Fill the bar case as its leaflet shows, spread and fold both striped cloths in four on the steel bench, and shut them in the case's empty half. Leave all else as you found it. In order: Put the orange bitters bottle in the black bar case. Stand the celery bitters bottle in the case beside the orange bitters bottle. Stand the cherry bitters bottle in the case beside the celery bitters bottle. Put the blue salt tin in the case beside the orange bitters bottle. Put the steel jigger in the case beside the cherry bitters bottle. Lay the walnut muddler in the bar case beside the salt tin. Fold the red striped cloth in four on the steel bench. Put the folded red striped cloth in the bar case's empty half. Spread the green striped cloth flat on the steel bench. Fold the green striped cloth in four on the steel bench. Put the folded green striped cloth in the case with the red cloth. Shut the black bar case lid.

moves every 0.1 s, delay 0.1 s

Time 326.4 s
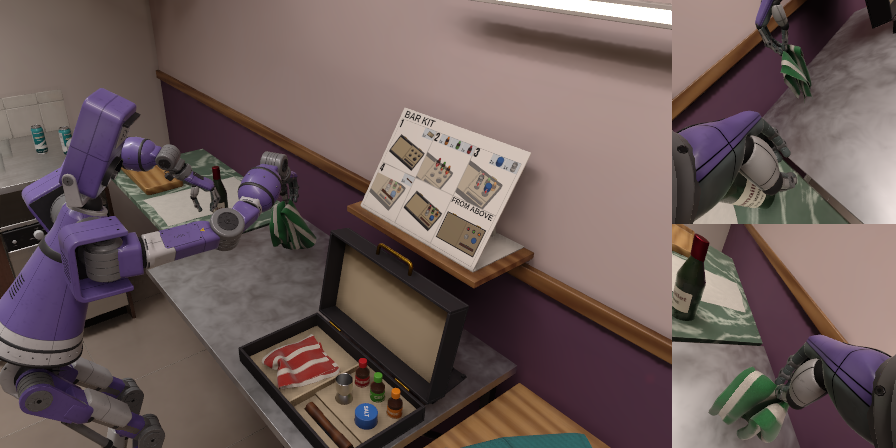C529 R459712680511599508515490598000t516543622i521556626m504554625r487549622e425689587 L384729698500600500402500480024t515473624i521434625m504434625r487433622e286677699

hold
hold
hold
hold
hold
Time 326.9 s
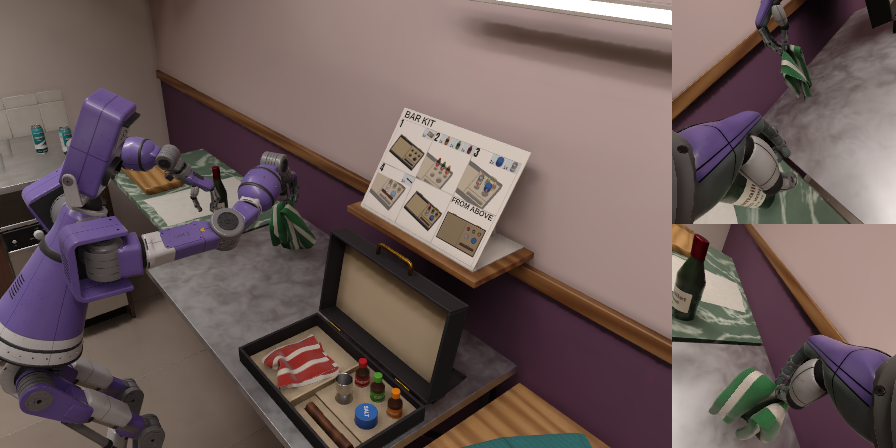C529 R459712680511599508515490598000t516543622i521556626m504554625r487549622e425689587 L384729698500600500402500480024t515473624i521434625m504434625r487433622e286677699

hold
hold
hold
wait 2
R501506501501500499500
R500512501501499498500
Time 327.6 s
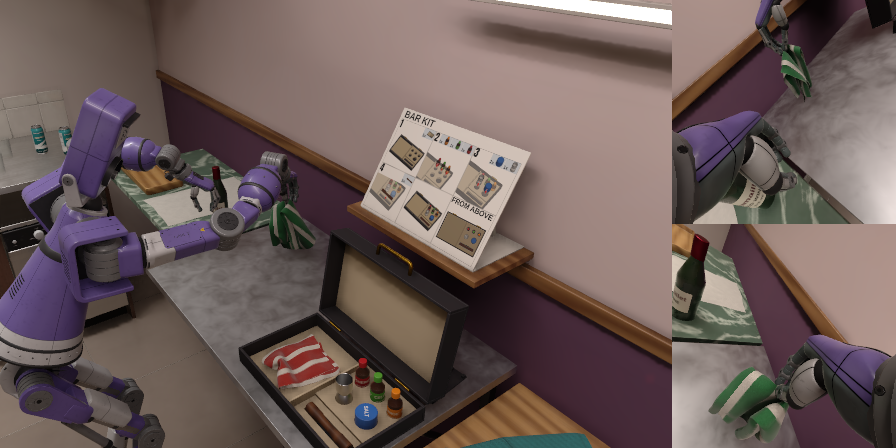C529 R459712680511599508515490598000t516543622i521556626m504554625r487549622e425689587 L384729698500600500402500480024t515473624i521434625m504434625r487433622e286677699

R492518495502499497500
R483518488503500496500
R476517481503500497500e514523466
R473515480502500497500
R472514480502500497500
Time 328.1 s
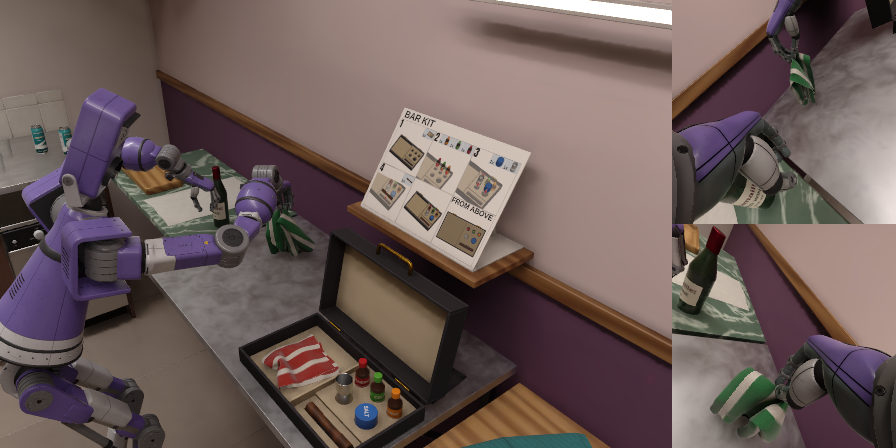C529 R452721675517598513513485598000t516543622i521556626m504554625r487549622e431700574 L384729698500600500402500480024t515473624i521434625m504434625r487433622e286677699

R473514481502500498500
R474515481502500498500
R475517481502500497500
R476521482502500496500
R479522484503500496500
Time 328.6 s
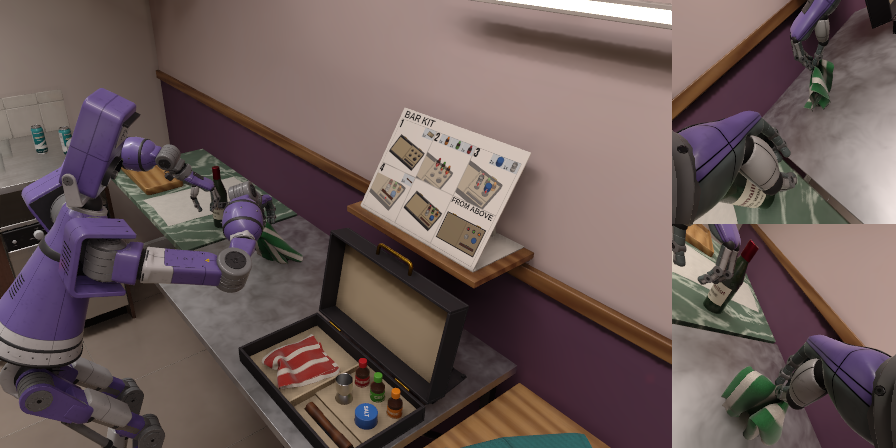C529 R439729665523596517513480597000t516543622i521556626m504554625r487549622e432710561 L384729698500600500402500480024t515473624i521434625m504434625r487433622e286677699

R483520488502499497500
R488515491502499498500
R494508496
R498503499
hold
